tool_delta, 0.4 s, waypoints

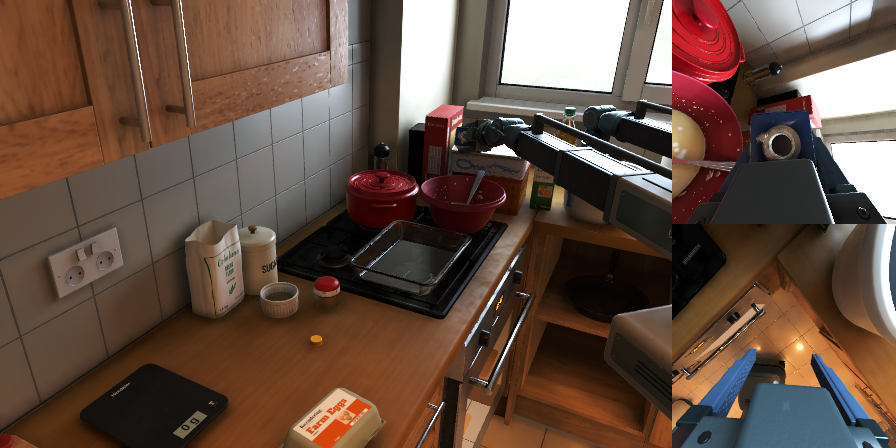R 696 594 1423, 0 100 0, 97 0 25, 80. L 362 438 1517, -22 35 91, 11 -92 38, 54. Camera 718, 0 42 91, 100 1 0

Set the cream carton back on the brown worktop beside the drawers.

R500499499500500500500 L500500500500500504497
